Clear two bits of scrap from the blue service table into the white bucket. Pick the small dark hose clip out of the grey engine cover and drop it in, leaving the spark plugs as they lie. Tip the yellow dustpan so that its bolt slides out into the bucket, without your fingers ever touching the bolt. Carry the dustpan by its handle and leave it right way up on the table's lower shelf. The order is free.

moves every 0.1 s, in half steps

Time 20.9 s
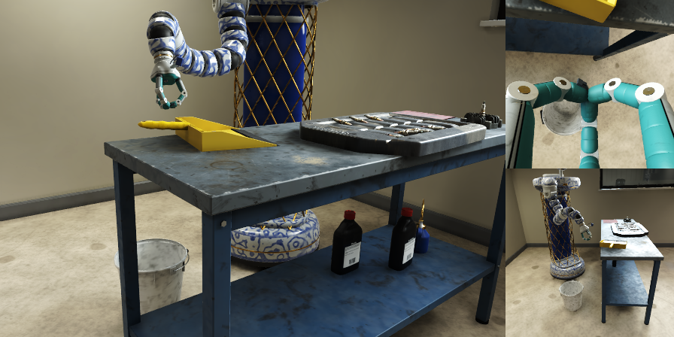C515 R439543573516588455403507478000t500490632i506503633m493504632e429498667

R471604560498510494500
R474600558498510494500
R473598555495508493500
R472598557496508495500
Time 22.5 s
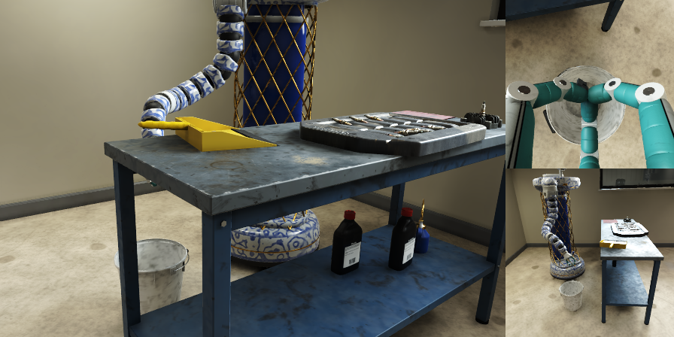C515 R417619615515580441403522505000t500490632i506503633m493504632e415552720

R464562558488534481500
R467538546488536481500
R472518537488536481500
R479508528489530485500
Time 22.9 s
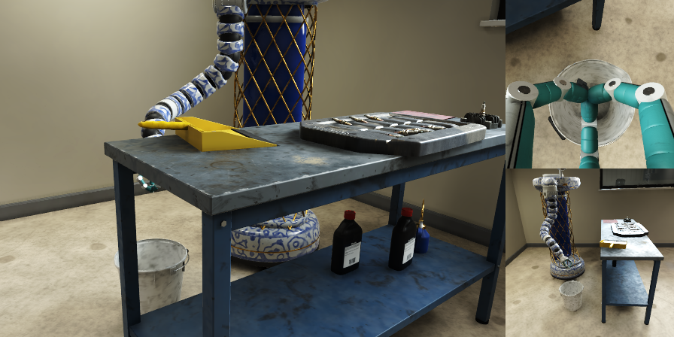C515 R411626623511574433409535523000t500490632i506503633m493504632e415559733

R486504523493524488500
R490500513494514492500
hold
hold
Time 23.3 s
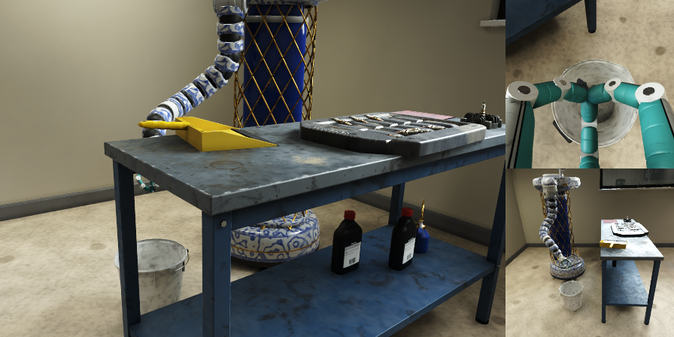C515 R409626625509571430413540530000t500490632i506503633m493504632e416561738

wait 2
R503502501
R503510501e500508500
R502520499e498520501
R500532500e497534499
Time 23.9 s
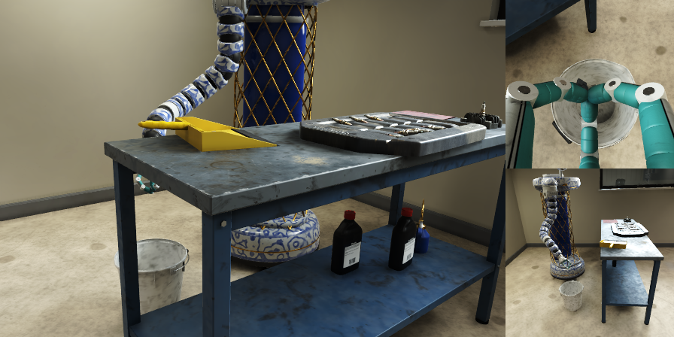C515 R409628625509571430413540530000t500490632i506503633m493504632e416562738

R500542500e500544500
R501554502e504552498
R503554501e504552498
R503552501e502550499
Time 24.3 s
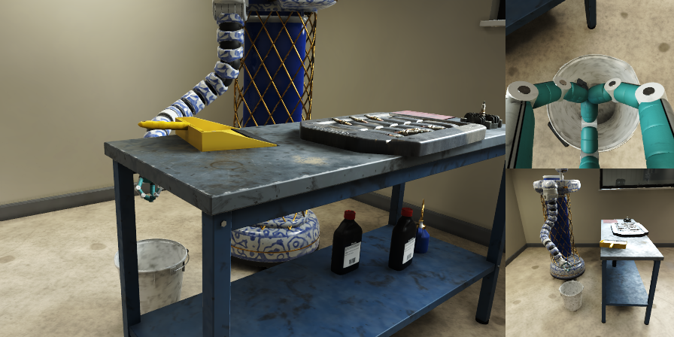C515 R409637625509571430413540530000t500490632i506503633m493504632e416571737

R502544499e500546500
R502544499e500548500
R502544499e500550500
R503548501e500552500
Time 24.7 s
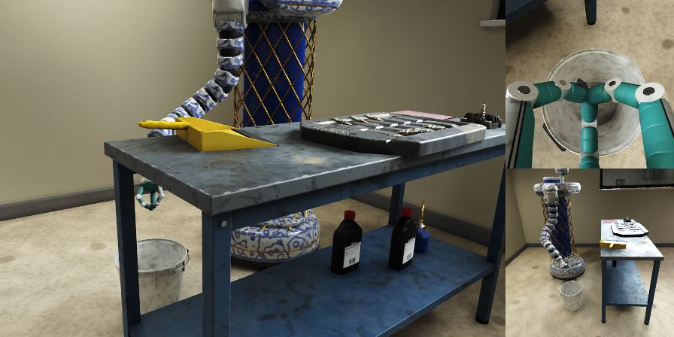C515 R409646625509571430413540529000t500490632i506503633m493504632e416580737

R501548502e500550500
R501546502e500548500
R502544499e500546500
R502542499e500546500
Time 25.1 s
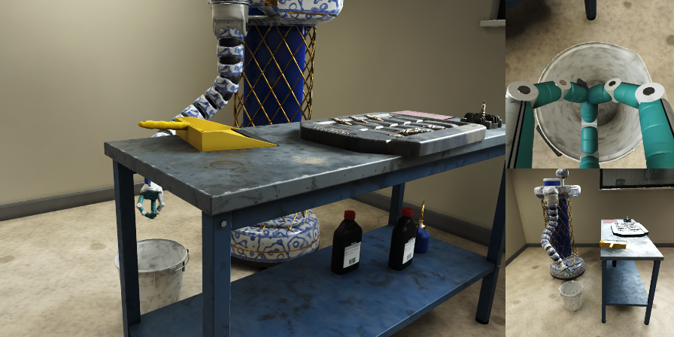C515 R409655625509571430413540530000t500490632i506503633m493504632e416588737

R502544499e500548500
R501544502e498548501
R501546502e498550501
R501550502e500552500
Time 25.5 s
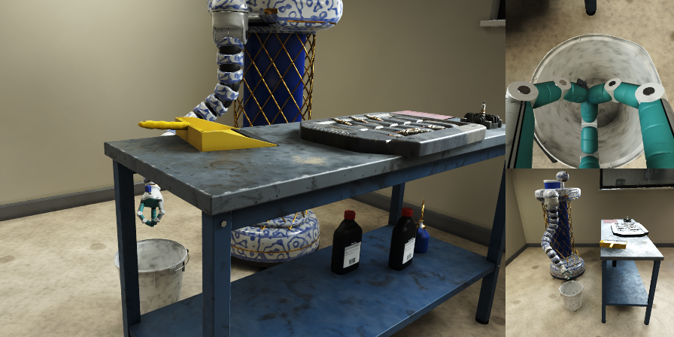C515 R409663625509571430413540530000t500490632i506503633m493504632e416597737

R500550500e502552499
R500546500e500548500
R500544500e500546500
R502542499e500544500
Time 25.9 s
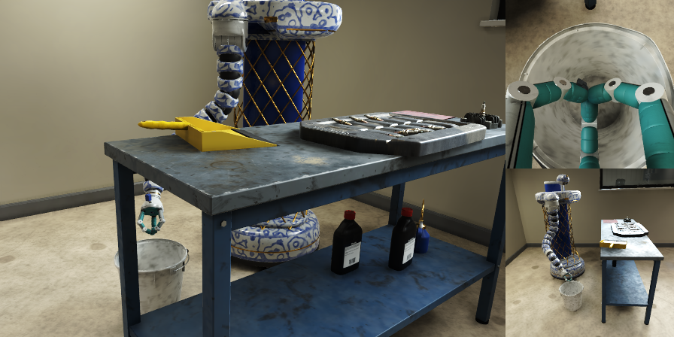C515 R409672625509571430413540529000t500490632i506503633m493504632e416605737

R502542499e500546500
R502542499e498546501
R501536502e495544504
R501526502e497532503
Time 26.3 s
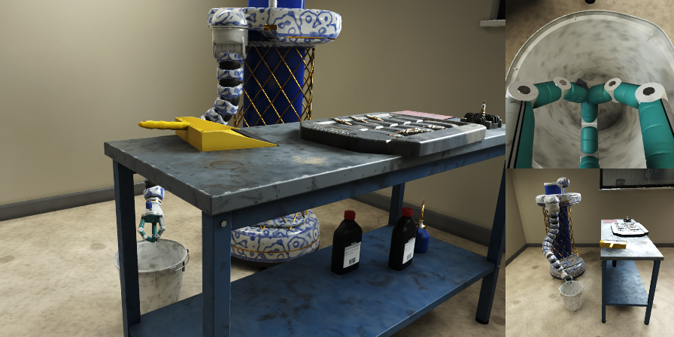C515 R409679625509571430413540530000t500490632i506503633m493504632e416613737

Re498520501
hold
hold
hold
R500500500i496498497
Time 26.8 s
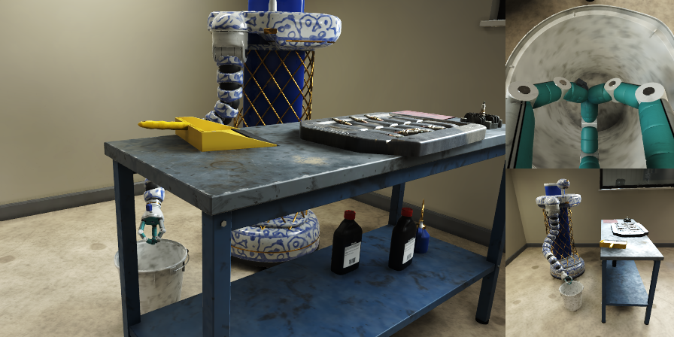C515 R409681625509571430413540529000t500490632i506503633m493504632e416616738

Rt500501499i498499499m502499499
Rt500499500i501500500m499500500
Rt500497500i502501500m497501500
Rt500495500i504502500m496503500
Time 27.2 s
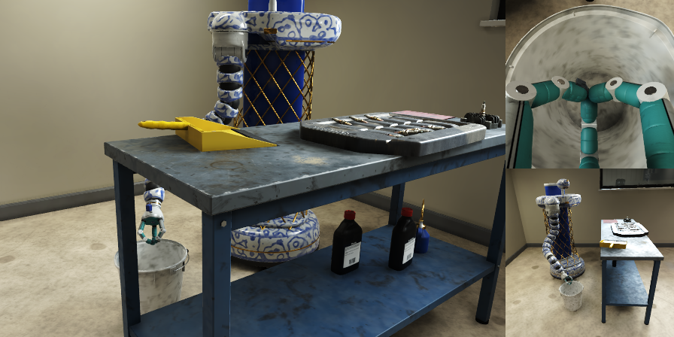C515 R409681625509571430413540529004t500487633i507504633m491504632e416616738

Rt500486501i514509499m489507500
Rt500490500i513508499
Ri509505500m492505500
Rt500500499
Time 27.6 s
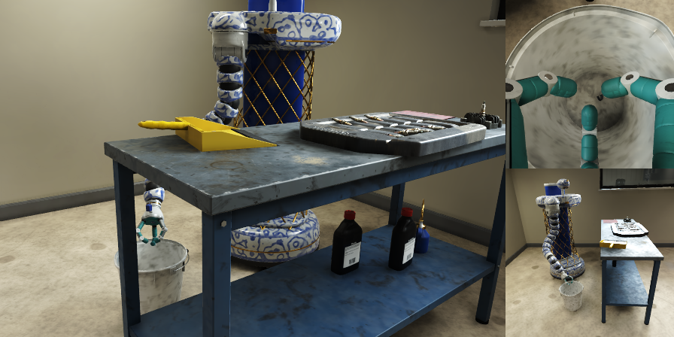C515 R409681625509571430413540529029t500477633i519511632m481511632e416616738

hold
hold
hold
hold
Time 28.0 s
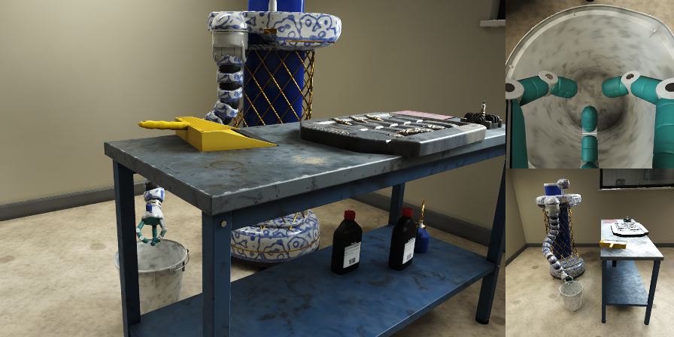C515 R409681625509571430413540530029t500477632i520511633m480511632e416616738

R500496500t500499500i501501500m499500500
R501480491499500498500t500490502i511507504m489506504
R503456481498498496500t500487507i514508508m486508508
R505428465498496490500t500487508
R506406456497496488500
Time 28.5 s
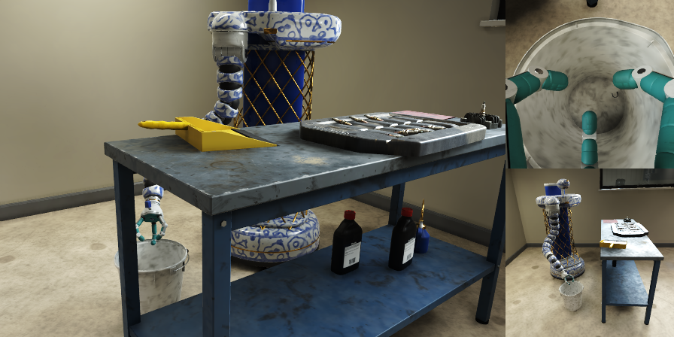C515 R410675622511570430414542529056t500465638i532518640m468518639e415613736

R507392449498494486500t500494503
R508384445496494484500t500498501e469454452
R508378440495492483500t500498501
R507378443495492483500t500501499
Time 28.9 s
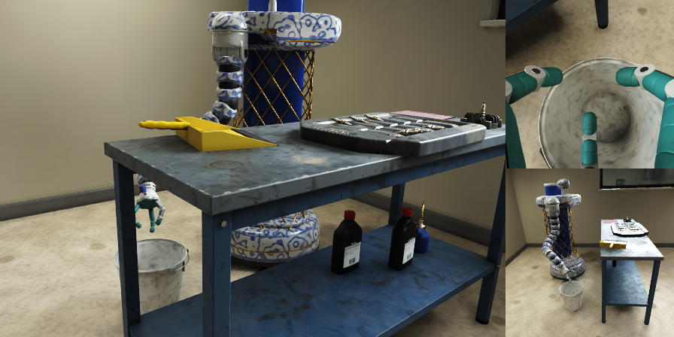C515 R411655612520568429417550525062t500460642i534519641m466519640e410606728

R509378444496492484500t500501499
R509378442496492484500
R508380445498494484500
R507378443497494482500
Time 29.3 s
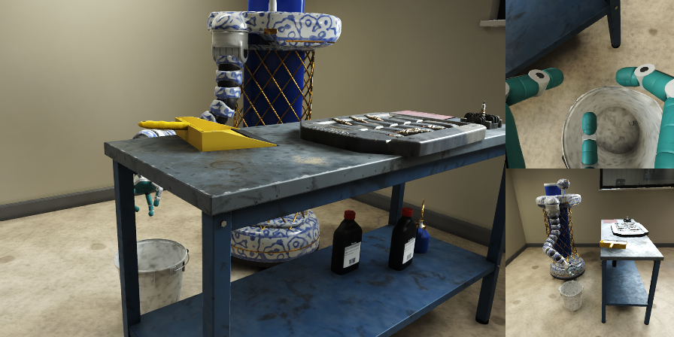C515 R412634602530564429422559520061t500461641i534519641m466519640e405598717

R508380445497494482500
R509380442495492483500e475446430
R507382443496494484500
R508380440495496483500
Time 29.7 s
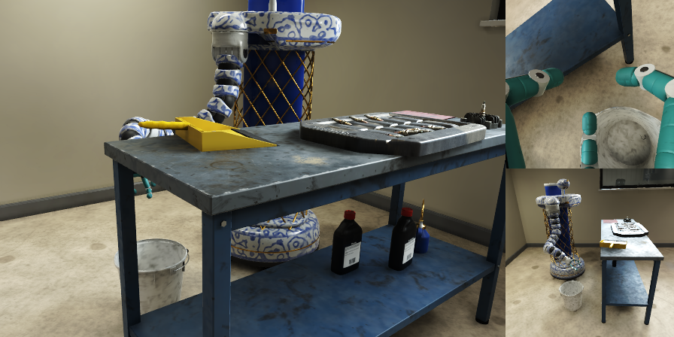C515 R414613592539559429428567516061t500461641i534519641m466519640e401589705

R505378439495498483500
R503380438494500481500
R502384436494502481500
R498386434493504479500
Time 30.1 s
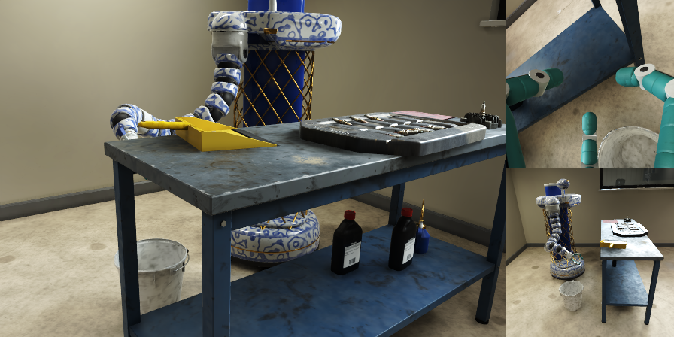C515 R414592581546552428436576513061t500461641i534519641m466519640e398579692

R498384432492506480500
R498386432491508478500
R497388430491510478500
R494392429492514475500
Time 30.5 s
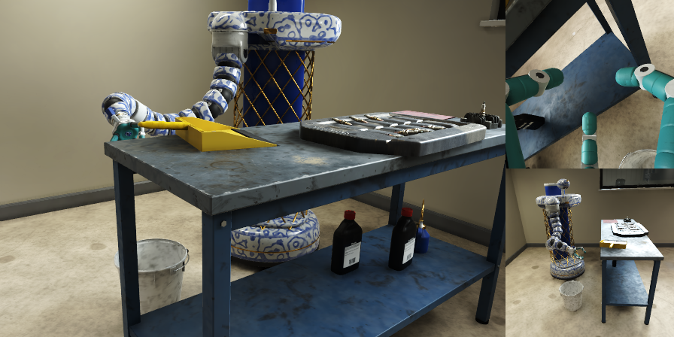C515 R414572568550542424448584512061t500461641i534519641m466519640e398570680

R492388428490514476500
R492390428490516476500
R498396423492516475500
R509400418492518475500
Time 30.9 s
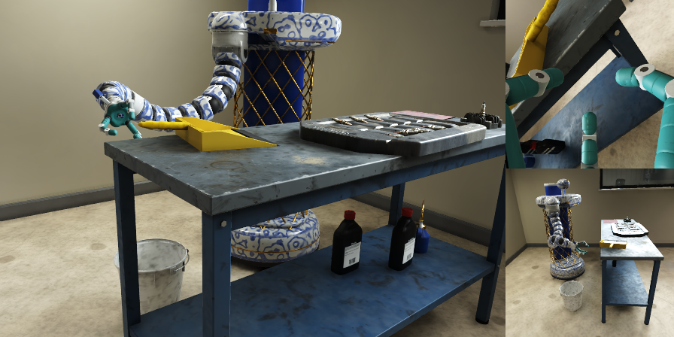C515 R412553555548530418462592512061t500461641i534519641m466519640e400560668

R531416412493518477500
R551436408493518479500
R574462407495516483500
R589490411499514487500
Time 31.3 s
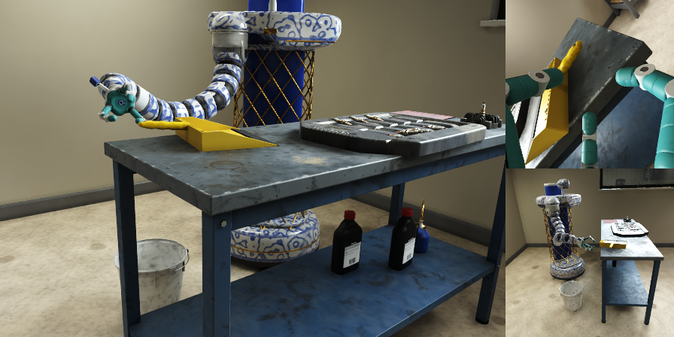C515 R419541538544521413476596511061t500461641i534519641m466519640e409554656

R593504421499514492500
R589512433500512494500
R570512449500510496500
R551510466
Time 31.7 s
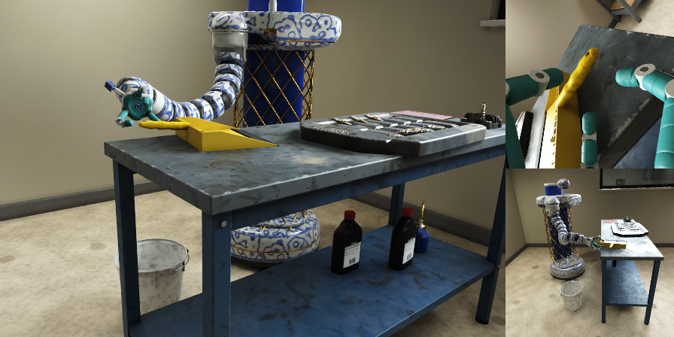C515 R434542525540519410482597513061t500461641i534519641m466519640e423554647

R529506481499504498500
hold
hold
hold
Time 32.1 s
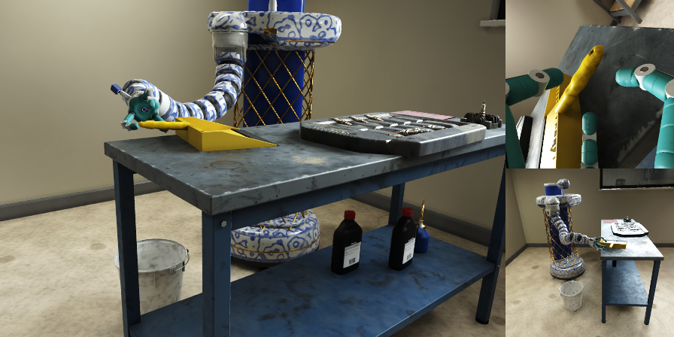C515 R437543523538519410483598513061t500461641i534519641m466519640e427555646

hold
R513508490
R525518477
R535522464
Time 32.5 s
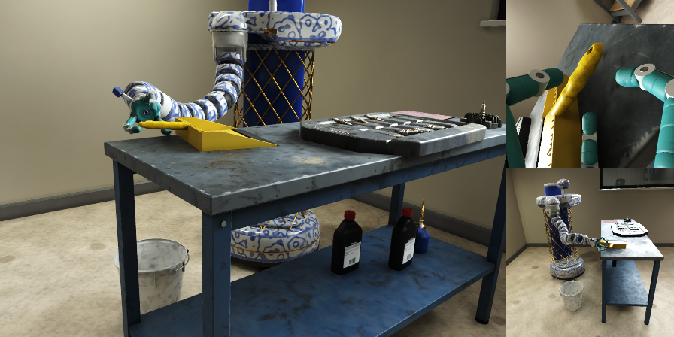C515 R440545520539519410483598513061t500461641i534519641m466519640e428556644

R534518458
R532510457
R527506456
R524504458
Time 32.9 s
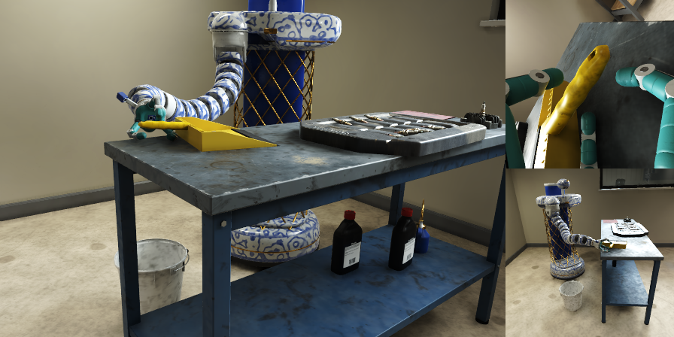C515 R444547512539519410483598513061t500461641i534519641m466518640e434553638

R523502456
R524502453m501503501
R522500454
R520500455m501504501
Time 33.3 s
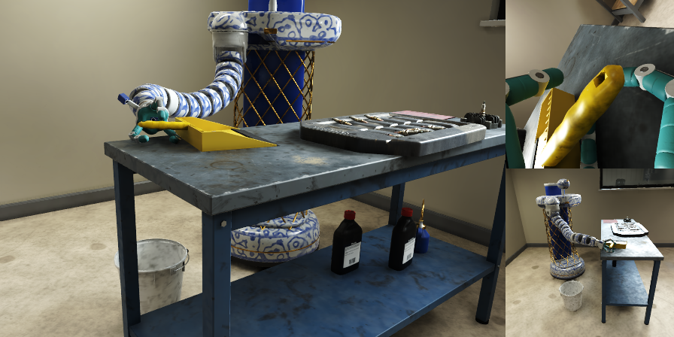C515 R448547504539519410483598513061t500461641i534519641m466517641e438547632

R523502456
R520500459
R517502467m500504500
R513500479
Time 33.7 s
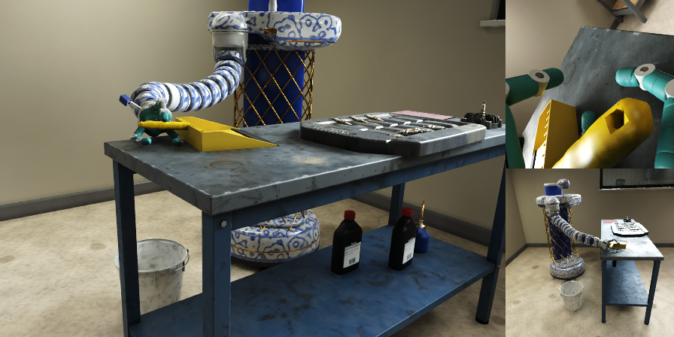C515 R451547497539519410483598514061t500461641i534519641m467518641e440539626

hold
R504502498
Rm499505500
R503502501
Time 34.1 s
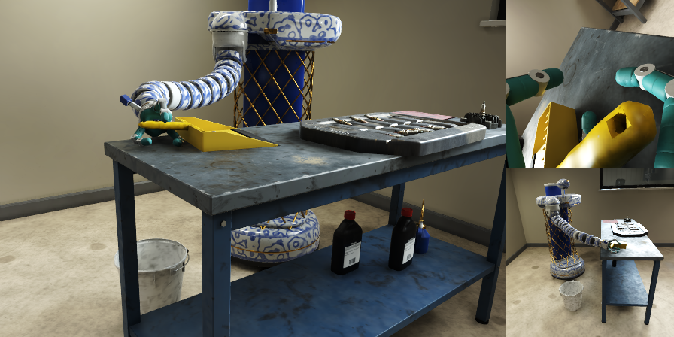C515 R451547496539519410483598514061t500461641i534519641m467519641e440537625

Rt500500501m500501500
Rt500513502i495498503m497502504
Rt500529506i491497510m505498510
Rt500546501i484495513m514493513
Rt500555489i484495511m520490509
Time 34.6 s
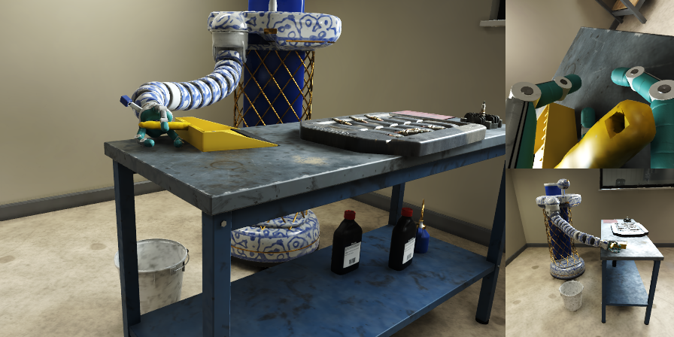C515 R452548496539519410483598513037t500489647i528518651m468517651e440537625

Rt500543484i486495505m514493504
Rm508496501
Rt500510493i494497499m504498500
Rt500507495i496498499
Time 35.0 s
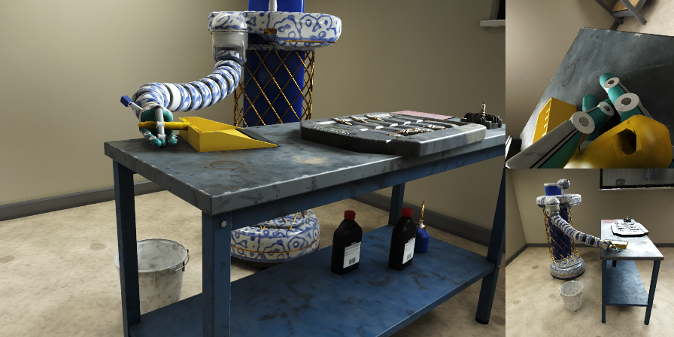C515 R452548496538519410482598513031t500528634i515513656m481511656e440538625

Rt500507494i497498499m503497500
R501492502501500497500m503496500
R500480504501500491500t500508493m504496499
R499464507500500485500t500508492i499499500m505495499
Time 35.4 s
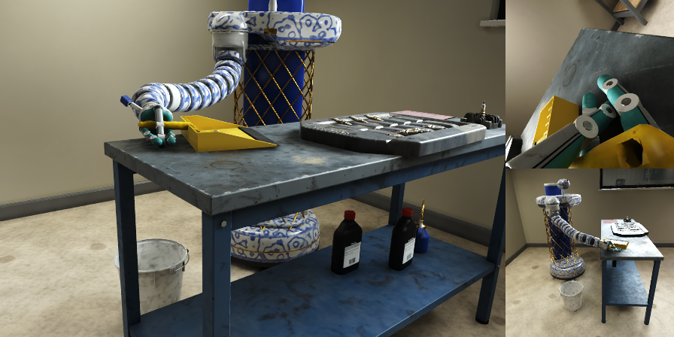C515 R451547496539518409484598512028t500530633i512512655m483510656e440538625

R498450510500500478500t500508493m505495499
R498442510497498473500t500507493m502496499
R496440510499498470500m505494498
R496442510499498470500t500506494m504494498
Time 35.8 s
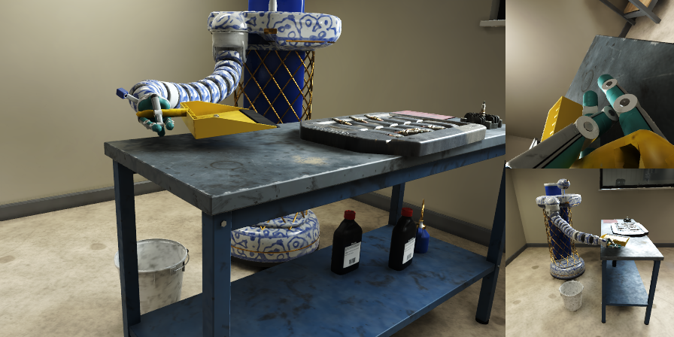C515 R451538497541510409497599510029t500534629i513512655m487509655e438538626

R497450508499498477500m500496499
R499462507499498481500m500496499
R498476505m498496500
Rt500505496m497496500
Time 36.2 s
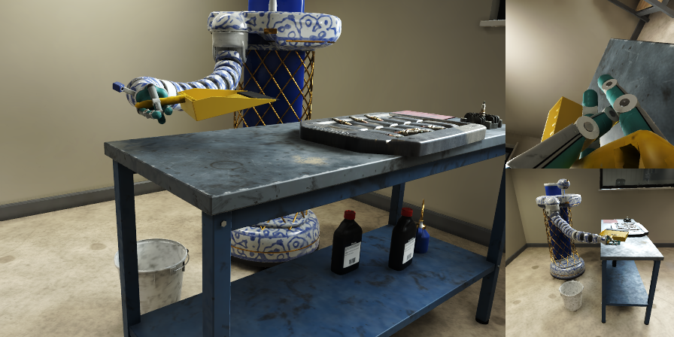C515 R450531499543504410508599509028t500535629i512513655m488507655e437537626

hold
Rm497497500
Rt500505495
hold
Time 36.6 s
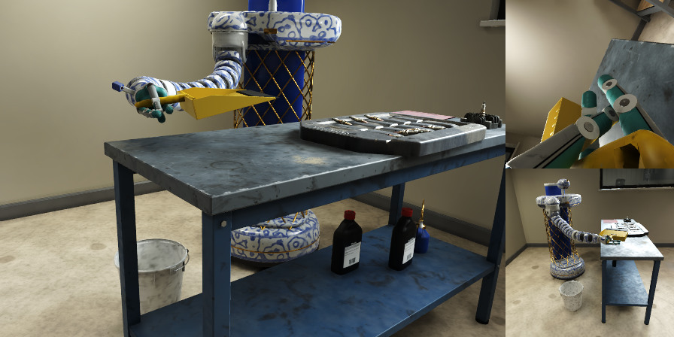C515 R450531499543504410508599508029t500534630i512513655m486508655e436537626

R496498506m498497500
R480500515i500498499
R456504529t500504496
R431506543501502497500m498497500
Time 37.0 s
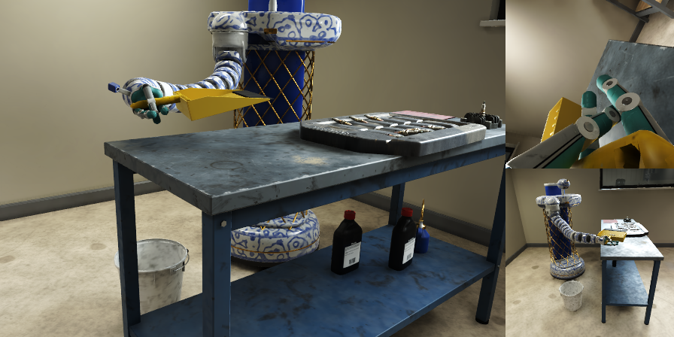C515 R447532501543504410508599508029t500535629i512511655m485508655e434539628

R413508557i499499499
R403512564t500503497i498499499
R396516569502500499500
R394512568
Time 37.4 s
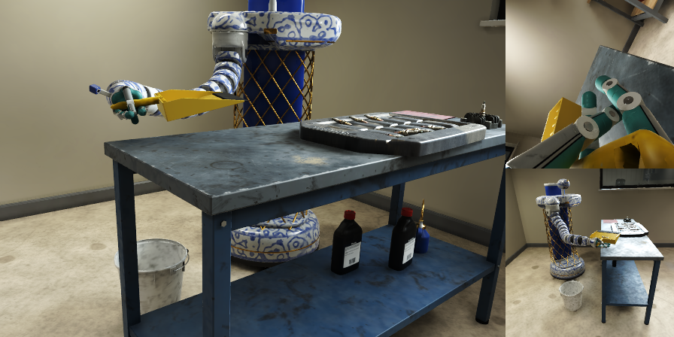C515 R428534513541504409508599508028t500534629i510510654m485508655e424546636

R390512569501502497500
R393516570i500500501m498497501
R393518570t500503498e430510551
R390514569502500499500i499500500e427502549
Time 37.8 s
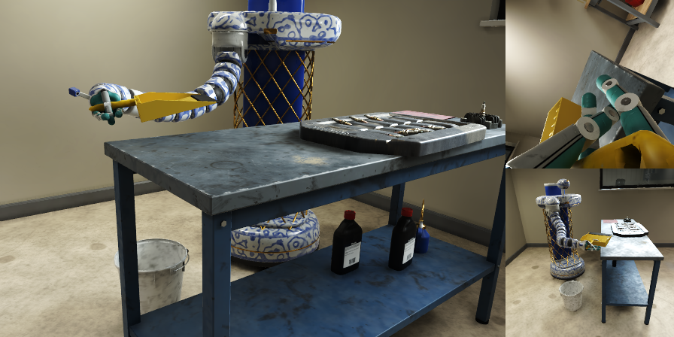C515 R409538525540504409508599508029t500532632i512511655m482509656e411551646

R392512568i501501501m499497500e427500549
R391514571502502499500t500504496m499497500e429502549
R395518570t500504496i501501501e432504550
R396524569502504499500t500504496i501501500m502495499e438506549
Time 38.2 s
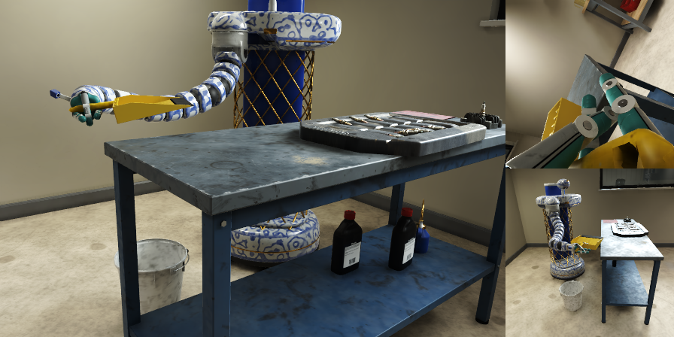C515 R389541537539504408508599507036t500534630i515514656m479511657e399552655

R398534568502504499500
R405544568502506499500i498498499m503495499
R406554567501508497500i498498499m502496499
R413564566501510497500i500499500m503496499
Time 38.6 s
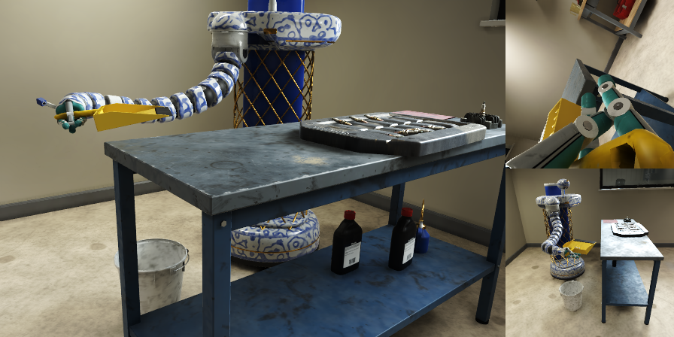C515 R372550549535503406507600507031t500534629i512513656m482509656e389556665

R418572564503510497500m503496499
R422580563504510498500i502500500m504495499
R426582563503512497500i502500500
R428582562501512497500i501499499m504495498
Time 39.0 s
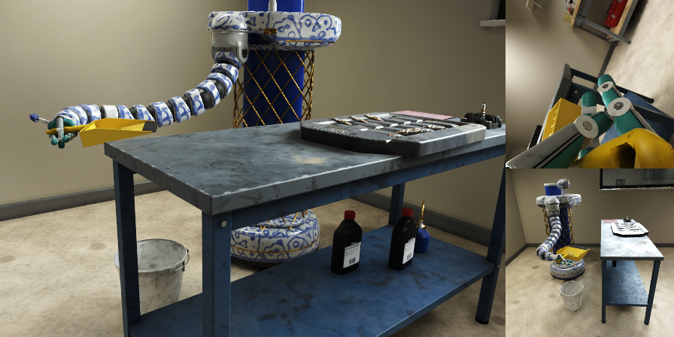C515 R358565560529504404508599506031t500534629i512513656m483509656e383565675

R429580564501512497500i502500499m506494497
R432578565502512499500i503500499
R434580571502514499500m500497499
R437582574503514497500i503500499
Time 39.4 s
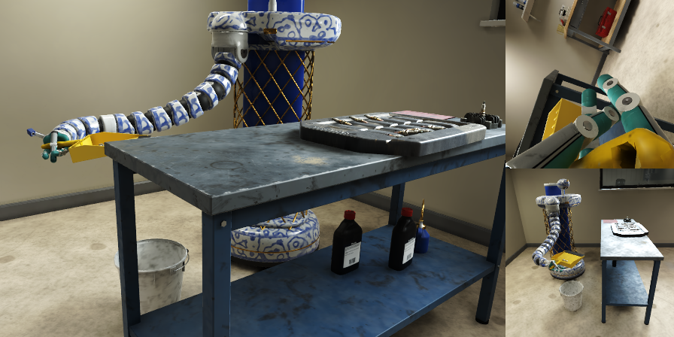C515 R345579571521503402508600505027t500534629i513512655m489506654e379574685

R441582578503514497500i502500499m497499501
R445578581501514497500i498500500m497499501
R447576587501514497500i496499500m497499501
R451576590501514497500m498498500
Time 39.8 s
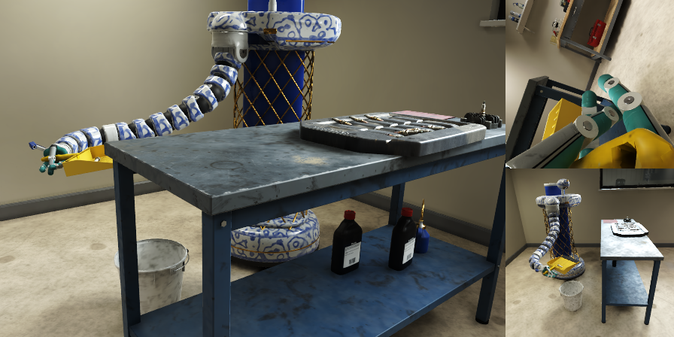C515 R334594586512503401509599505029t500534629i512512655m486508655e378584696

R454576593501514497500i500500501m498498500
R456572592501514497500i499500500
R459570590501512497500i501500500
R462566585501512497500
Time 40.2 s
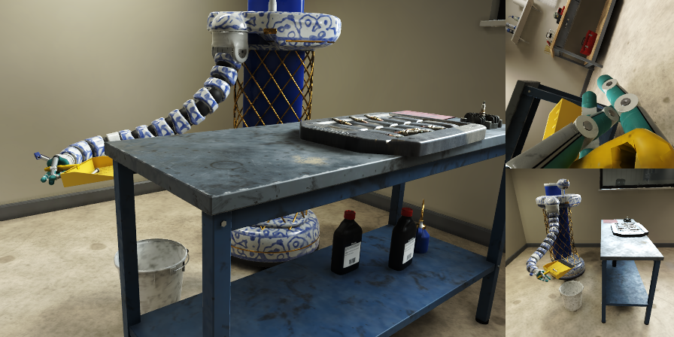C515 R326608602504503400509599504029t500534629i512512655m485508655e377593709

R467554572501510497500
R475540554501508497500
R482524535t500503497m498497500
R492510518
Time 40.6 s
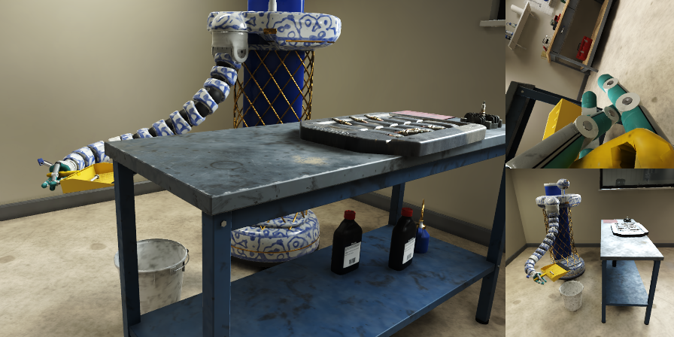C515 R322615611500503400509600503030t500534629i513512655m485508655e377598716

R497502508501502497500t500503496
Rt500504496
Rt500503497
hold
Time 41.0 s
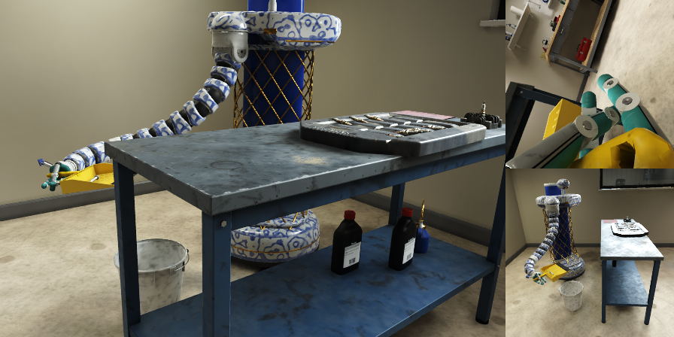C515 R321615612499503400509600503031t500535628i513512655m485508655e377599717

Rt500503497
R503498501
R503504501m499498500e497504497
R503516501e497516497
R500530500e497528497
R500542500e496536495
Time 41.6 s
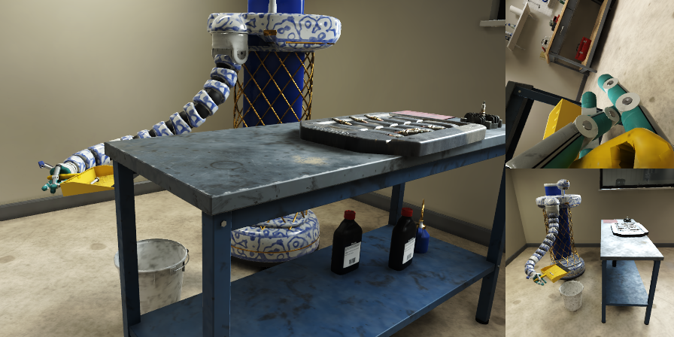C515 R322619612499503400509600503031t500535628i513512655m484508655e377601717

R500548500e496540495
R503546501e498540494
R503542501t500502497e498542496
R503542501e499544498
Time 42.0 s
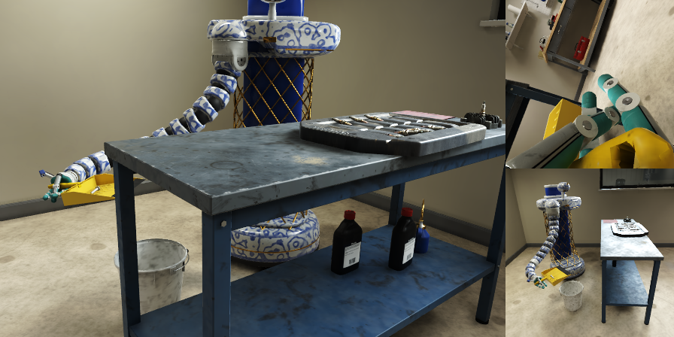C515 R322627611499503400509600503031t500536627i513512655m484508655e377609716

R500544500e497544499
R500540500t500501500e497540499
R500534500t500500501e497536497
R503534501t500501499e499536498
